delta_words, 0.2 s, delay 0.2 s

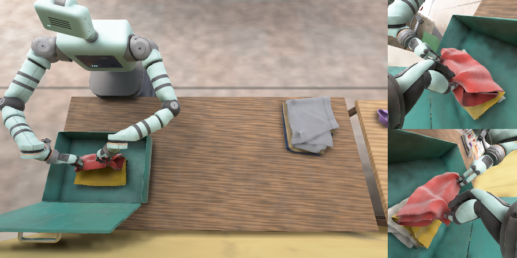R -561 988 163, 0 96 -29, 100 1 4, 5, tips 15 33 104, 20 50 105, 4 50 105. L -418 992 192, -1 96 -28, 100 3 6, 5, tips 11 -40 102, 18 -54 105, 4 -61 105. Base. Camera 1135, -1 94 33, 100 1 0

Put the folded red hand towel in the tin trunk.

R down 20 near 18 tipaway 1 close 5t503531483i497479490m500489495 L down 20 near 20 tipaway 1 close 5t506476485i499520492m500511496 B500500500
